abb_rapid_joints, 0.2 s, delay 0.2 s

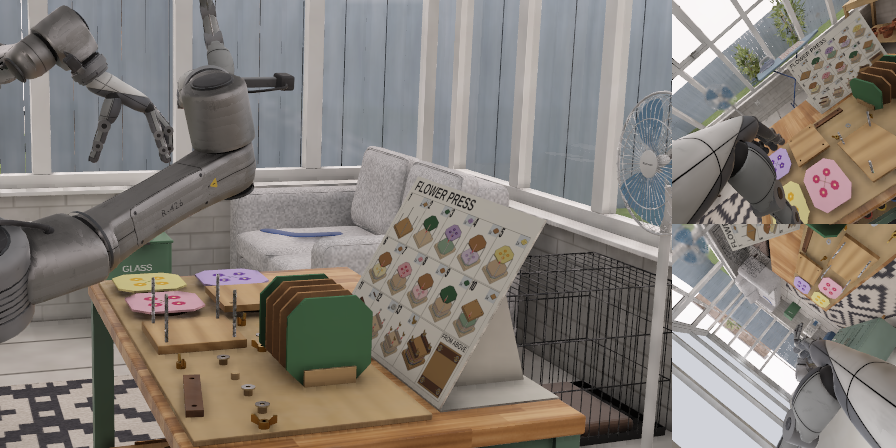R joints 41 60 -25 97 -17 52 -79, 605 -224 510, 4 64 77, 10 76 -64, 104, tips 6 -39 115, 25 142 112, 7 143 112, -11 143 109. L joints 65 72 -49 137 61 -89 78, 572 202 289, 0 1 -100, -100 0 0, 104, tips 9 10 133, 25 -112 135, 7 -113 135, -11 -113 131. Torso joints 739. Base. Camera 274 -1629 526, 34 92 -19, 94 -34 3
T_ROB_R: MoveAbsJ [40.7,60.1,-24.6,96.6,-16.7,51.6,-78.7], vmax, fine, tool0;
T_ROB_R: g_MoveTo 103.7;
T_ROB_R: Set_thumb [5.7,-39.2,114.9];
T_ROB_R: Set_index [24.8,142.2,111.7];
T_ROB_R: Set_middle [6.6,142.8,112.1];
T_ROB_R: Set_ring [-11.5,142.9,108.6];
T_ROB_L: MoveAbsJ [64.5,71.6,-49.4,137.3,61.2,-88.5,77.8], vmax, fine, tool0;
T_ROB_L: g_MoveTo 103.7;
T_ROB_L: Set_thumb [8.8,9.9,133.1];
T_ROB_L: Set_index [24.9,-112.5,134.8];
T_ROB_L: Set_middle [6.5,-112.6,135.3];
T_ROB_L: Set_ring [-11.4,-113.2,131.3];
Set_torso [739.4];
Set_base [0.0,0.0,0.0];

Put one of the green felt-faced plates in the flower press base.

T_ROB_R: MoveAbsJ [35.9,53.4,-22.4,97.9,19.7,32.0,-51.4], vmax, fine, tool0;
T_ROB_R: Set_thumb [6.0,-39.6,114.9];
T_ROB_R: Set_index [24.7,142.1,112.2];
T_ROB_R: Set_middle [6.6,142.4,112.4];
T_ROB_R: Set_ring [-11.4,143.2,108.9];
T_ROB_L: MoveAbsJ [64.4,71.6,-49.4,137.3,61.1,-88.5,77.9], vmax, fine, tool0;
Set_torso [740.4];
Set_base [-0.1,-0.1,0.0];
